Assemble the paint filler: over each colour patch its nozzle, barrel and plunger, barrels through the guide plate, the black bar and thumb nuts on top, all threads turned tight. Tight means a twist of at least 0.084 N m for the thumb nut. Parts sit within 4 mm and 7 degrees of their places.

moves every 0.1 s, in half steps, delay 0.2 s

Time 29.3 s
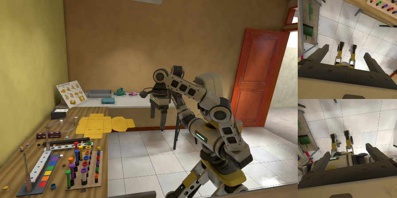C516 R544580497500600500467500594110e546560561 L515580427500600500466500594110e580555416

hold
R500498500 L500498500
R500490500e500490500 L500490500e500490500
R500478500e500478500 L500478500e500478500
R500468500e500466502 L500468500e500466500
R500460500e500460500 L500460500e500460500
R500452500e500456498 L500452500e498460502
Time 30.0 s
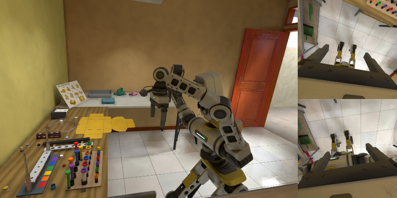C516 R544577497500600500467500594110e546555561 L515576427500600500466500594110e580551416

R502448500e501456496 L500448500e493462505
R500454500e500458498 L500454500e495462503
R500458500e500460500 L500460500e500460500
R500460500e500458500 L500460500e500460500
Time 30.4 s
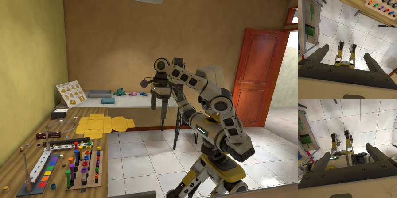C516 R544566497500600500466500594110e546546560 L515566427500600500466500594110e579542417

R500462500e500460500 L500460500e500458500
R500460500e500460500 L500460500e500460500
R500462500e500460500 L500462500e500458498
R500460500e500460500 L500460500e500458500
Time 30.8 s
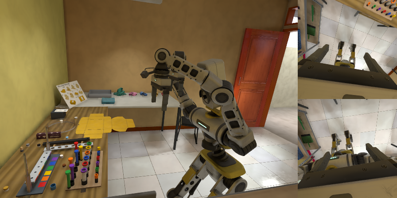C516 R544558497500600500466500594110e546537560 L515557427500600500466500594110e579533417

R500460500e498460500 L500460500e500458500
R500458500e498460500 L500458500e500458500
R500458500e500458500 L500458500e500458500
R500458500e500458500 L500458500e500458500
